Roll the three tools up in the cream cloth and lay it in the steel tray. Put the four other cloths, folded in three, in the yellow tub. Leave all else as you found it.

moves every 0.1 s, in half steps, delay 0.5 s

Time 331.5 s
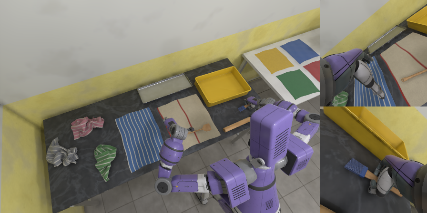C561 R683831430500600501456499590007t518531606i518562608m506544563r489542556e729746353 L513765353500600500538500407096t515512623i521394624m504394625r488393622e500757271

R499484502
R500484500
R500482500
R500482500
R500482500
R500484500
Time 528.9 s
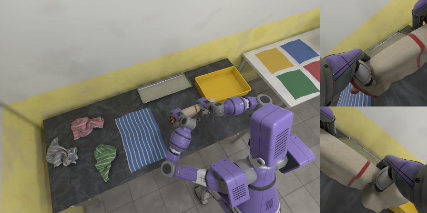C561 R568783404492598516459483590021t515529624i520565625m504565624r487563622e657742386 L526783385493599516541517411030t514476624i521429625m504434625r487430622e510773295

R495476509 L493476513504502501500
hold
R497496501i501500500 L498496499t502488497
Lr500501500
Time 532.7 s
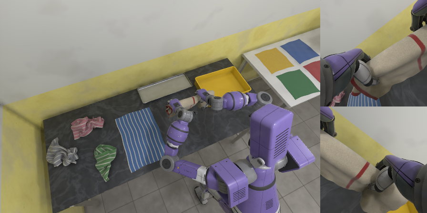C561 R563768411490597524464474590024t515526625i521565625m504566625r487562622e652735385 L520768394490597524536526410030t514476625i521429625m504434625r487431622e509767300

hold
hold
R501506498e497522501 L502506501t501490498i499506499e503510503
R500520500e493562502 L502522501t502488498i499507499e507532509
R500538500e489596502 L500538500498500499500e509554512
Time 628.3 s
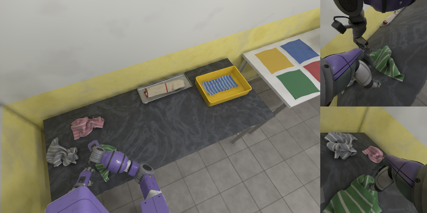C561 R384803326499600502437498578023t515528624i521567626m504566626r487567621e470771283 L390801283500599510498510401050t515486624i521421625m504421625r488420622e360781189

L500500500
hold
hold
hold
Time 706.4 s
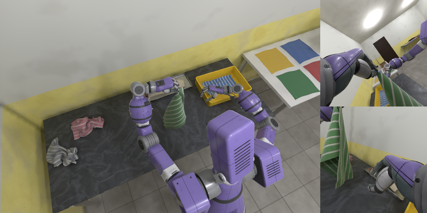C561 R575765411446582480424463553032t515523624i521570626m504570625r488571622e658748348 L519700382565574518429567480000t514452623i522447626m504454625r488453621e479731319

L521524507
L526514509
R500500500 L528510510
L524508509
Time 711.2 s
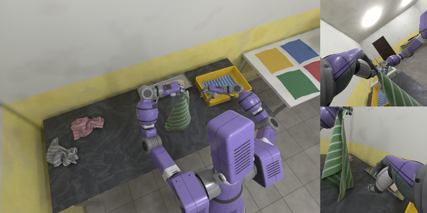C561 R575765411446582480424463553032t515523624i521570626m504570625r488571622e658748348 L528712385565574518428567481000t514452623i522447626m504454625r488453621e483739320

hold
hold
hold
hold
R501506496498506499500t500498500i500502500m500502500r500502500
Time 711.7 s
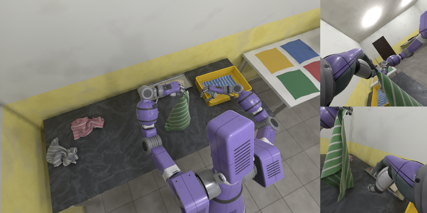C561 R575765411446582480424463553032t515523624i521570626m504570625r488571622e658748348 L528712385565574518428567481000t514452623i522447626m504454625r488453621e483739320

R501512490496512499500
R502520482496516499500
R504524478497520497500
R501526475495524496500
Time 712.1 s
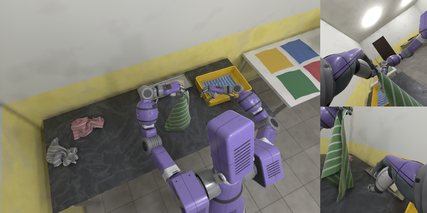C561 R575765411446582480424463553032t515523624i521570626m504570625r488571622e658748348 L528712385565574518428567481000t514452623i522447626m504454625r488453621e483739320

R499528472492526497500
R498532470492526497500
R498532470494526498500
R496532471494526498500
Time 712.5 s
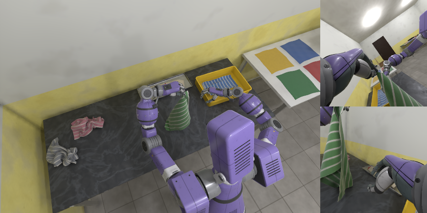C561 R575769408445582484430465562036t515521624i521572626m504572625r488573622e664747344 L528712385565574517428567481000t514452623i522447626m504454625r488453621e483739320

R494532470492526497500
R492532469492526497500
R492532469493526495500
R489532471493528495500
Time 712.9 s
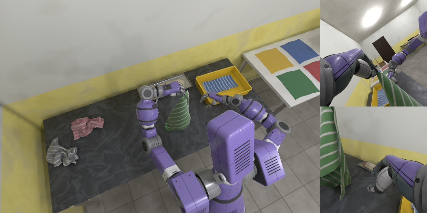C561 R575776403445583491442470576036t515521624i521572626m504572625r488573622e671742339 L528712385565574517428567481000t514452623i522447626m504454625r488453621e483739320

R489532473494528498500
R490532473494526500500
R489534471494526500500e487550478
R488534468494526500500
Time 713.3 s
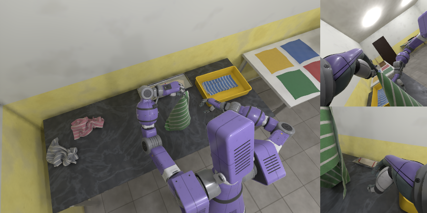C561 R573783396446584497457476587036t515521624i521572626m504572625r488573622e673743335 L528712385565574517428567481000t514452623i522447626m504454625r488453621e483739320

R486534467493526502500
R484534467493526502500
R483538464493528502500
R481536465493526502500
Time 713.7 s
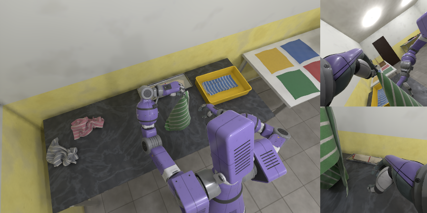C561 R571790390446584504476480595036t515521624i521572626m504572625r488573622e670754331 L528712385565574517428567481000t514452623i522447626m504454625r488453621e483740320

R477536464493526502500
R474536467493526502500
R469538468493526502500
R463538474494526500500
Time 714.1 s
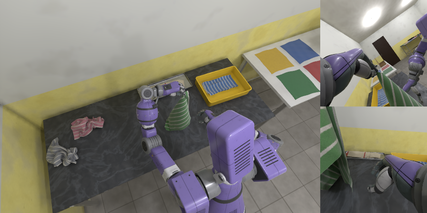C561 R568797384446584510495485599036t515521624i521572626m504572625r488573622e664767324 L528712385565574518428567481000t514452623i522447626m504454625r488453621e483740320

R455540482493526502500e425548471
R446538498495520502500
R440532515497514501500
R440526525498508499500
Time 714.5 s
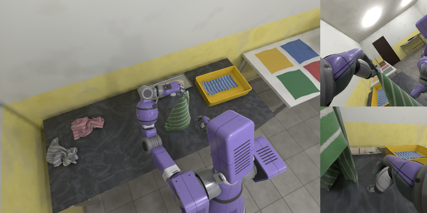C561 R562805377447583516515490598036t515521624i521572626m504572625r488573622e653780315 L528712385565574517428567481000t514452623i522447626m504454625r488453621e483740320

R451514531
R466506528
R478502520
R490500511
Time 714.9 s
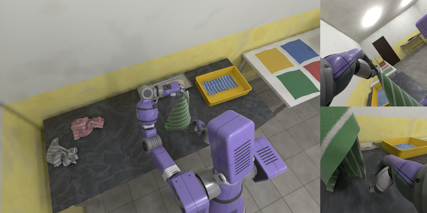C561 R552813376449583521530495595036t515521624i521572626m504572625r488573622e637789311 L528712385565574517428567481000t514452623i522447626m504454625r488453621e483739320

hold
hold
R500500500
hold
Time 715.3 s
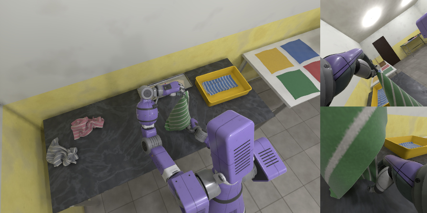C561 R543815382450584521531495595036t515521624i521572626m504572625r488573622e627791315 L528712385565574517428567481000t514452623i522447626m504454625r488453621e483739320

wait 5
Rt500505500i500494500m500495500r500495500
hold
Ri500494500m500495500r500495500
Rt500503501i500494500m500495500r500494500
Rt500503501i500494500m500495500r500495500
Rt500504500i500494500m500495500r500494500
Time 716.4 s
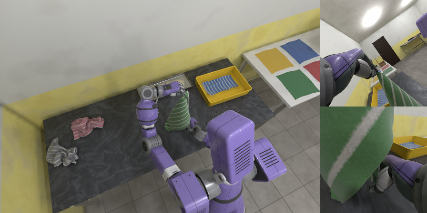C561 R543815383449584521531495595034t515522624i521571626m504571625r488572622e626791315 L528712385565574517428567481000t514452623i522447626m504454625r488453621e483739320

Rt500506500i500494500m500495500r500494500
Rt500506500i500494500m500495500r500494500
Rt500505500i500493500m500495500r500494500
Rt500506500i500493500m500495500r500494500
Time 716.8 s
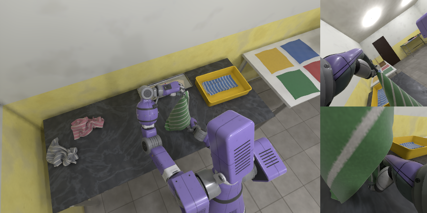C561 R543815383449584521531495595021t515527625i521563626m504564625r488564622e626791315 L528712385565574517428567481000t514452623i522447626m504454625r488453621e483739320

Rt500506500m500495500r500494500
Rt500506500i499493498m500495500r500494499
Rt500506500m500494500r500494499
Rt500508499m500494499
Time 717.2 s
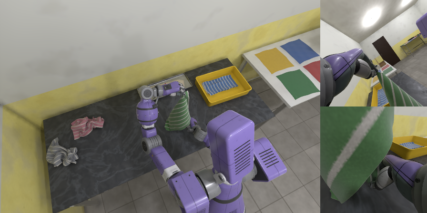C561 R543815383450584521531495595007t515534625i522555626m504558625r488557622e626791315 L528712385565574517428567481000t514452623i522447626m504454625r488453621e483739320

Rt501508498m501498499
Rt501516494i499490496m501496497
Rt502523491i498486494m501493496
Rt503526489i498484493
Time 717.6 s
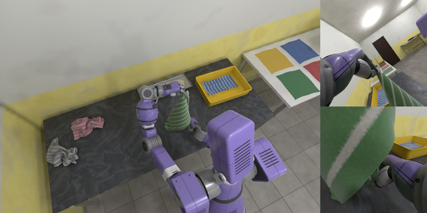C561 R543815383450584521531495595000t515537626i521551626m504552626r488549621e626791315 L528712385565574518428567481000t514452623i522447626m504454625r488453621e483739320

Rt503525490
hold
hold
hold
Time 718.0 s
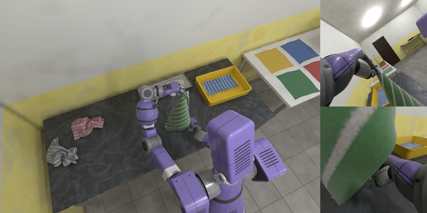C561 R543815383450584521531495595000t514539625i520551626m504551626r488547621e626791315 L528712385565574518428567481000t514452623i522447626m504454625r488453621e483739320

hold
hold
hold
hold
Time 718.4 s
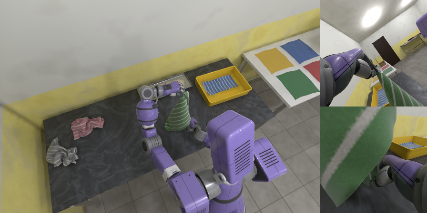C561 R543815383450584521531495595000t514539625i520551626m504551626r488547621e626791315 L528712385565574518428567481000t514452623i522447626m504454625r488453621e483739320

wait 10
R504498501501500498500 L490502503499496502500
R508492503501498496500 L478504507499492502500
R513486507502498494500e511494517 L464506511499486502500
R514480509501498492500 L457510514499482504500
R516476510501498492500 L452512517497480503500
